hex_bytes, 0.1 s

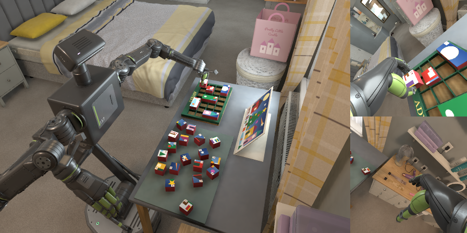R -254 732 418, 0 100 -1, 93 0 -36, 96, tips 15 -12 123, 21 106 124, 4 106 125, -13 107 122, -28 104 102. L 154 1045 1475, -5 99 11, -37 9 -92, 41, tips 15 -19 124, 24 -75 125, 6 -74 125, -10 -43 56, -22 -42 51. Base. Camera 1909, -3 68 73, 100 4 0

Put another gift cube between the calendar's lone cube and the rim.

8008008008008008000008008008008008008008008008008008008008008008008067FF84E7F77F880ABA3800800800800800800800800800800800800800800800800800800
